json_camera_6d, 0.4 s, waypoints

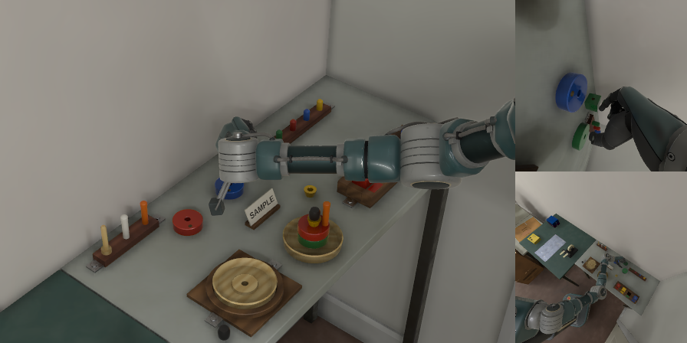R -2 -38 1679, 56 9 82, -71 -45 54, 30, tips 15 15 125, 16 76 125, 6 44 74, -10 40 66, -21 39 59. Base. Camera 1077, 2 -78 -63
{"arm": {"position": [-0.002, -0.038, 1.679], "rotation": [-0.417, 0.888, 0.194, -0.713, -0.452, 0.537], "gripper": 0.030, "thumb": [0.015, 0.015, 0.125], "index": [0.016, 0.076, 0.125], "middle": [0.006, 0.044, 0.074], "ring": [-0.010, 0.040, 0.066], "little": [-0.021, 0.039, 0.059]}, "base": [0.000, 0.000, 0.000]}

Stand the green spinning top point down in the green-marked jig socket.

{"arm": {"position": [-0.020, -0.051, 1.684], "rotation": [-0.416, 0.889, 0.193, -0.712, -0.450, 0.540], "gripper": 0.030, "thumb": [0.015, 0.016, 0.125], "index": [0.015, 0.078, 0.125], "middle": [0.007, 0.044, 0.074], "ring": [-0.010, 0.040, 0.066], "little": [-0.021, 0.039, 0.059]}, "base": [0.000, 0.000, 0.000]}
